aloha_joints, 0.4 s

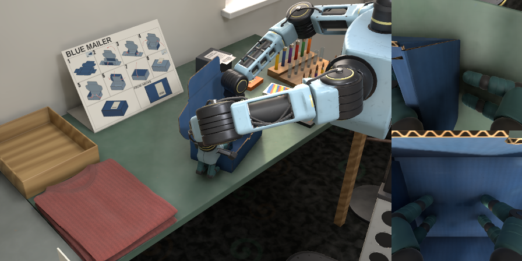R joints 78 13 -114 78 83 -62 -22, 453 -34 815, 1 0 -100, -2 100 0, 70, tips 19 -43 129, 19 43 129, -19 43 129, -19 -42 129. L joints 78 41 -119 93 96 -35 -44, 435 116 804, 1 -39 -92, -1 92 -39, 19, tips 19 15 107, 19 -21 108, -19 -21 108, -19 15 108. Torso joints 759. Base. Camera -128 1197 1807, 41 -70 -58, -86 -51 0
[1.361, 0.716, -2.076, 1.624, 1.679, -0.618, -0.776, 0.17, 0.019, 0.015, 0.107, 0.019, -0.021, 0.108, -0.019, -0.021, 0.108, -0.019, 0.015, 0.108, 1.369, 0.222, -1.997, 1.361, 1.455, -1.075, -0.377, 0.63, 0.019, -0.043, 0.129, 0.019, 0.043, 0.129, -0.019, 0.043, 0.129, -0.019, -0.042, 0.129, 0.759, 0.000, 0.000, 0.000]

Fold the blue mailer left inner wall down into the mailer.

[1.295, 0.725, -2.043, 1.576, 1.744, -0.590, -0.888, 0.03, 0.019, 0.015, 0.107, 0.019, -0.012, 0.105, -0.019, -0.012, 0.104, -0.019, 0.015, 0.107, 1.349, 0.219, -2.004, 1.339, 1.456, -1.062, -0.394, 0.60, 0.019, -0.046, 0.130, 0.019, 0.038, 0.129, -0.019, 0.041, 0.130, -0.019, -0.043, 0.129, 0.757, 0.000, 0.000, 0.000]
